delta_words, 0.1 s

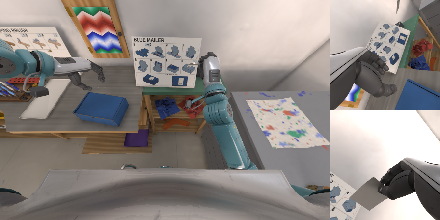R 150 270 397, 0 38 93, 1 -93 38, 0, tips 15 41 123, 21 52 125, 4 53 125. L -275 307 323, 0 98 20, -64 15 -76, 40, tips 15 -19 124, 21 -74 125, 4 -74 126. Base. Head 0 57. Camera 581, 0 84 54, 100 0 0

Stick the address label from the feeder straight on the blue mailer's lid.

R left 1 tipaway 0t500508497i499493497m500497498 L left 1 open 1t500500500i500500500m500500500 B498512498 E500500
